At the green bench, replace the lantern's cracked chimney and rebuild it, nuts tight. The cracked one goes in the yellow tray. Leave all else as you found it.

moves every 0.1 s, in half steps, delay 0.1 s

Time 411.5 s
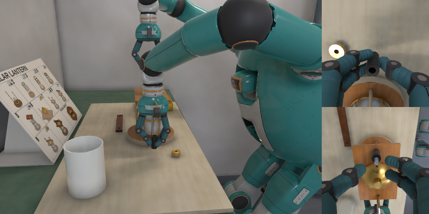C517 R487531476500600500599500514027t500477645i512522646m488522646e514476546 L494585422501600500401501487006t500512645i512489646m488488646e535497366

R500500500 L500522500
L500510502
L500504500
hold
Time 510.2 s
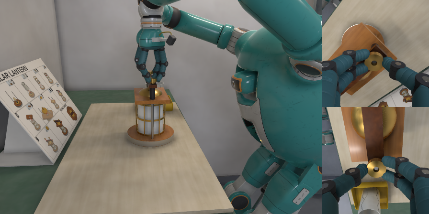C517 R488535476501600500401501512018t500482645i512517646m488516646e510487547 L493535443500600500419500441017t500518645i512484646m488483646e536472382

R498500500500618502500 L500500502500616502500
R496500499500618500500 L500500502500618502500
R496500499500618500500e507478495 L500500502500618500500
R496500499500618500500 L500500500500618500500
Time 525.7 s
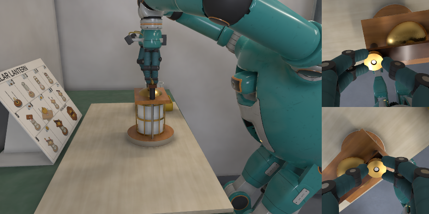C517 R487535475500600499574500568017t500483645i512516647m488516646e513478546 L493536444500600500531500595016t500517644i512483646m488484645e531485379

L497498496500524500500
hold
R498500502500502500500 L497498496500500500500
hold
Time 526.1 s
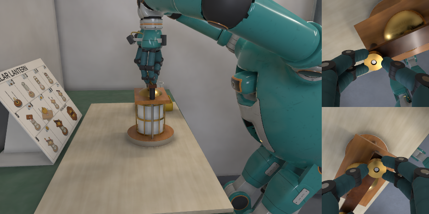C517 R487535475500600500577500564017t500483645i512516647m488516646e513478546 L493536444500600500536500593016t500517644i512483646m488484645e531486379

hold
R498500504500548500500e508484501 L499498496500548500500
R498500504500590500500 L499498496500588500500
R498500504502570500500 L497498496500566500500
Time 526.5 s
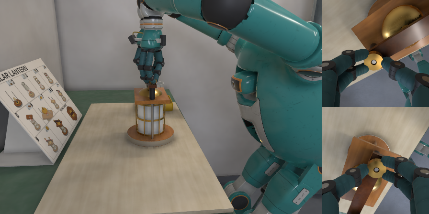C517 R487535476500600499593500537017t500483645i512516647m488516646e514475546 L493536444500600500564500577016t500517644i512483646m488484645e530487379

L497498496500526500500
hold
hold
R498500504500550502500 L498498498500548500500e501500496
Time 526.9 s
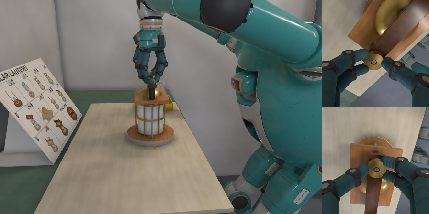C517 R487535476500600500597500523017t500483645i512516647m488516646e514475545 L493536444500600500575500566016t500517644i512482646m488484645e530488379

R498500504500592502500 L499498496500588500500
R498500504500570500500 L498498498500566500500
R498500500500526500500t500535479i500473486m500470485 L498498498500526500500
Ri500475487m500468484
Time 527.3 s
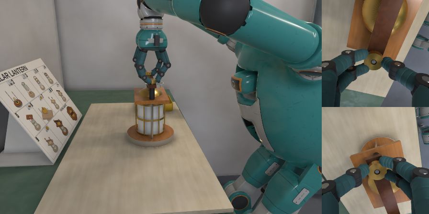C517 R487535477500600500599500483015t500484644i512513646m488519646e515473546 L493536443500600500594500533016t500517644i512482646m488484645e530489378

hold
L498498500500510500500
L498498500500550500500
L498500498502586500500
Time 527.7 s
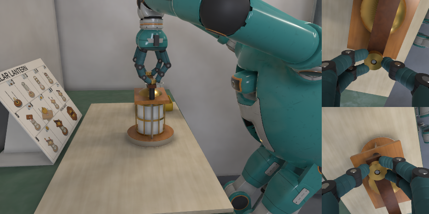C517 R487535477500600500598500483015t500484644i512513646m488519646e515473546 L493536443500600499598500519016t500517644i512482646m488484645e530490378

L498498498502568498500
Lt500462476i500534482m500527487
Rm500466483 L499498504500506500500
Li500536481m500524488
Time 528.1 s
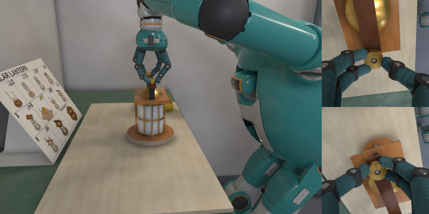C517 R487535477501600500598499483015t500484644i512513646m488519646e516473546 L493536443500600500600500490015t500516644i512481647m488487645e529491378

R499500494500502502500 L499498504500504500500
R499500494500510502500 L499498504500512500500
R499500494500518500500 L499498506500520500500
R497500492500524500500 L501498506500526500500
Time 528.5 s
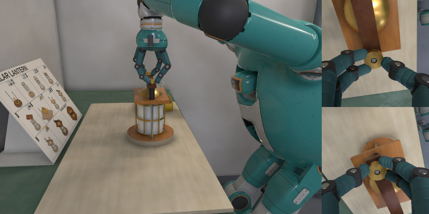C517 R487535477501600500597500475015t500484644i512512646m488520646e516472546 L493536442500600500599500483015t500517644i512481647m488487645e529491378

R497500492500524502500 L501498508500526500500e499496504
R497498492498516502500t500534480i500477488 L501498508502518500500m500522489
hold
Ri500479489 Lt500463476i500537480m500520489
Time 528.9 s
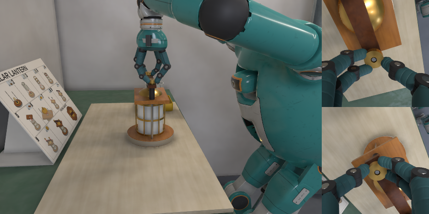C517 R488535477501600500593499465015t500484644i512511645m488520646e516472545 L493536442500600500596500472014t500516644i512481647m488489644e529491377

L503498510500504498500
Lt500464477i500536480m500518490
hold
Rt500526487i500484493m500474489 L503498510502502500500t500471485i500529487m500514494
R499498496t500509496i500494498m500491497 L501498506t500490496i500511497m500505498
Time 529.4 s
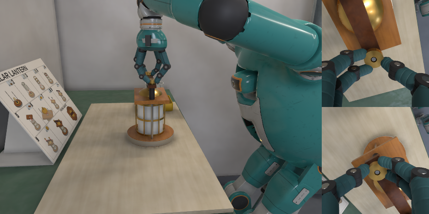C517 R488535477501600500594499465015t500484644i512512646m488520646e516472545 L493536442500600499596500471014t500516644i512480647m488489644e529491378

R500498500t500499500i500501500m500501500 L498498502t500501500i500499500m500499500
Rt500498500i500502500m500501500 L498498502t500502500i500498500m500498500
R500494498t500497500i500503500m500502500 L500494502t500503500i500497500m500497500
R500470498t500496500i500504500m500503500 L500470500t500503500i500496500m500496500
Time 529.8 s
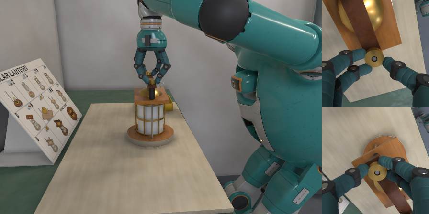C517 R488535477500600500593500464020t500481645i512514646m488522647e516471546 L493536442500600500596500470019t500520645i512478647m488487645e529491378

R500444502t500487501i500517500m500511500 L502446498t500513500i500489500m500483501
R506438519t500481501i500525500m500517500e506488501 L514438484t500519501i500484500m500476501e517462494
R515446540t500485500i500520500m500512499e524478533 L525444465t500515500i500488499m500480501e534454474
R524458568t500491500i500511500 L540458443e545464451
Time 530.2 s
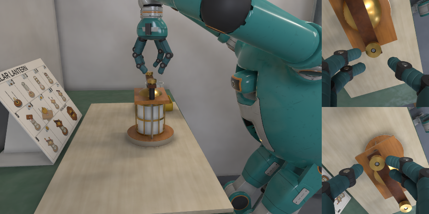C517 R489523481500600500593500464054t500464646i512535647m488536647e520468549 L495524438500600500596500471053t500536645i512464647m488466646e533484376

R531468587i500503500m500502500 L554470426t500503500i500498500e555480432
R534478595 L559480419
R532478593 L557480421
R527484576 L547484435
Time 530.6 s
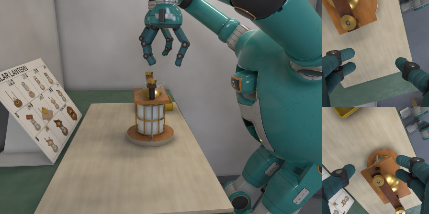C517 R496517500500600499593500464060t500461646i512538646m488538647e529467568 L507518422500600500596501471059t500539645i512462647m488463646e546481361

R521488555 L535488450
R510494530 L518494472
L505498491
R500500500
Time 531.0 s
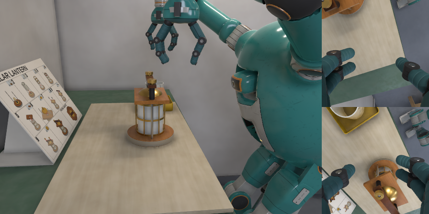C517 R499515508500600499593500464060t500461646i512538646m488538647e533468574 L511516415500600500596500471059t500539645i512462647m488462646e552482355

R500500500
hold
hold
hold
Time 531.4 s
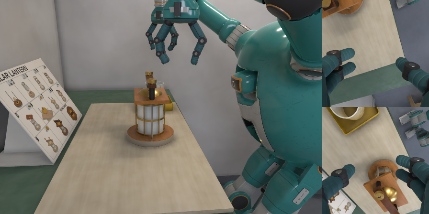C517 R499515508500600500593500464060t500461646i512538646m488538647e533468574 L511516415500600500596500471059t500539645i512462647m488462646e551482355

hold
hold
hold
hold
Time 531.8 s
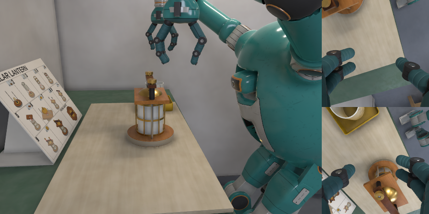C517 R499515508500600500593500464060t500461646i512538646m488538647e533468574 L511516415500600500596500471059t500539645i512462647m488462646e551482355

hold
hold
hold
hold
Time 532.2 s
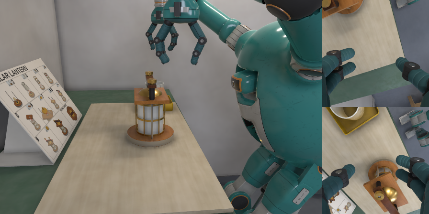C517 R499515508500600500593500464060t500461646i512538646m488538647e533468574 L511516415500600500596500471059t500539645i512462647m488462646e551482355

done
